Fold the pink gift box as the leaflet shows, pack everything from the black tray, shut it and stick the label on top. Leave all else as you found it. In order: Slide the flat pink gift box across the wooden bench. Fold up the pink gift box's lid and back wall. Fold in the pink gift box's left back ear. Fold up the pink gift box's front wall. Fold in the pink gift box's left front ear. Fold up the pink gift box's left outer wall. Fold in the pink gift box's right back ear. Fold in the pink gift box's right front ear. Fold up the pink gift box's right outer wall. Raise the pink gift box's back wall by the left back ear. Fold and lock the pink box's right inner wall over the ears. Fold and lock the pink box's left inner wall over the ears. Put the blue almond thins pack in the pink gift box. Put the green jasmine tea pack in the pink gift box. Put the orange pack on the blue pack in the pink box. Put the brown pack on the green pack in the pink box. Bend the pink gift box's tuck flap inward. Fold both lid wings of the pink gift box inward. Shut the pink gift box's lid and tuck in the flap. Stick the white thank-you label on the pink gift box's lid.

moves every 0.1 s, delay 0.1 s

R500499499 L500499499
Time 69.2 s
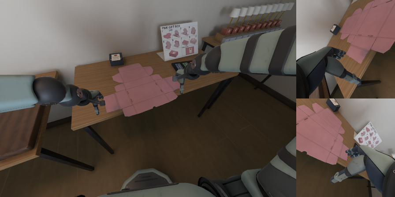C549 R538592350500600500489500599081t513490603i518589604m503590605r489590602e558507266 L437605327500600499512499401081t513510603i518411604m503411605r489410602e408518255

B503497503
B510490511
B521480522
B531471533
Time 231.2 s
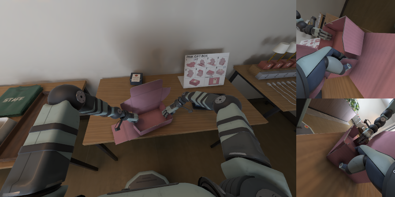C549 R537673353488599496408487464011t516532601i518556605m504557604r490565602e575585311 L471672341490597521401493485000t512467603i517458604m505458604r490455600e436563301

R494502499t500521490i499484495m500493499r500495499
Rm500493499r500495499
R493502498501500499500t499521490r500496499
R492502498t499522489r500497500
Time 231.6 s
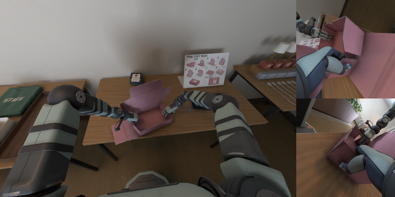C549 R536674353490599496408489461008t516533601i517553604m503555604r490559601e572585312 L471672341490597521401493485000t512467603i517458604m505458604r490455600e436563301

R491502498500500499500r500497500
R491503498500500499500t499523488
Rr500497500
hold
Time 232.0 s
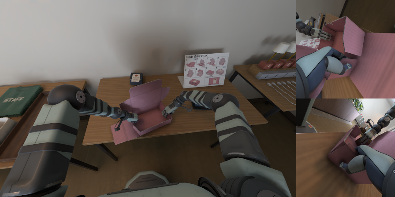C549 R536674353492600497408491462007t515533601i517552604m503554604r490556601e572583312 L471672341490597521401493485000t512467603i517458604m505458604r490455600e435563301

Rr500498500
Ri500488496r500498500
Rr500498500
R493502498r500498500
R493500498r500498500
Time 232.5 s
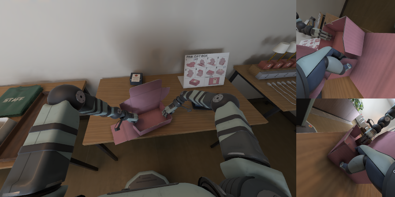C549 R536674353492600497408492462006t515533601i517552604m503553604r490554601e572583312 L470672341490597521401493485000t512467603i517458604m505458604r490455600e435563301

R493497498500498500500t499522488r500497499
R492494498500497500500
R492492498500497501500
R493494497
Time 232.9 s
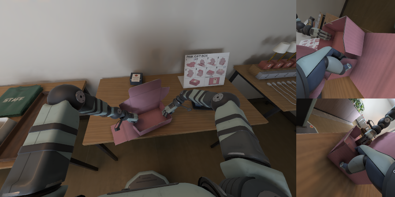C549 R535672353492600497409492460006t515533601i517552604m503553604r490553601e572582312 L470672340490597521401493485000t512467603i517458604m505459604r490455600e435563301

Rt498522488
R494499498500499500500
hold
Ri500488495
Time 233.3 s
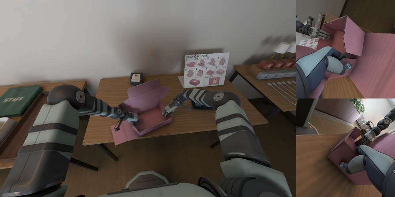C549 R535671353493600497409492459006t515534601i517552605m503553604r490553601e572581312 L470672340490597521401493485000t513468603i517458604m505459604r490455600e435563301

Rt498521489
Rt498519491i500489496m500497499
R496500499t499509496i500495498m500499499r500499500
R500501500t500500499i499500500m500501500r500501500
R501501500t500499500i499500500
Ri500499500
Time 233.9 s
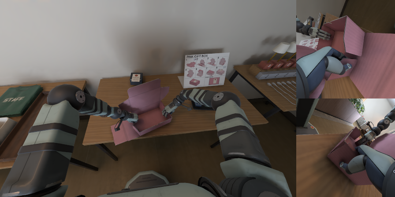C549 R536671353492600497410492458008t516533601i517553605m503554604r489554602e572581312 L471672340490597521401493485000t513467603i517458604m505459604r490455600e436563301

R499502500t499501500
R496505500500500499500t499500501i501500500m500502501r500501500
R494508500501500498500t497496502i500498499m500501500
R492508500501499498500t498502501i500495499m500499500
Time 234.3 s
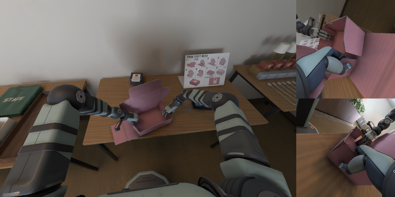C549 R536672353493600497410492458012t515530602i518555605m503556605r490555602e571582312 L471672340490597521401494485000t512467603i517458604m505459604r490455600e436563301

R493506500t499509497i500494498m500497499r500499500
R496503500500500499500t501512496
Rt500509498i500499500
Rt500510497
